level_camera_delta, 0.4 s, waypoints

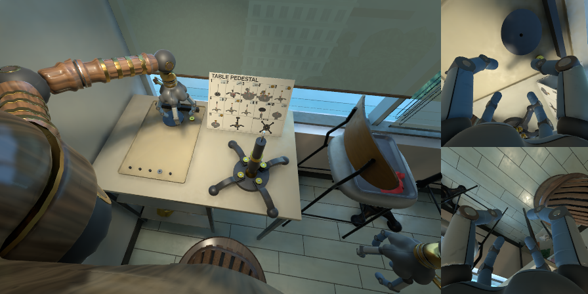R 558 773 30, 0 100 0, -95 0 31, 80, tips 0 -50 179, 50 0 179, 0 50 179, -50 0 179. L -212 700 659, 0 100 0, -12 0 99, 99, tips 0 60 179, 59 0 178, 0 -59 179, -59 0 179. Base. Camera 1707, 0 84 55, 100 0 0

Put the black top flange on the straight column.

R500500500500500500499i500500500m500500500r500500500 L448536563500500500532t500516500i516500500m500484500r484500500 B500500500
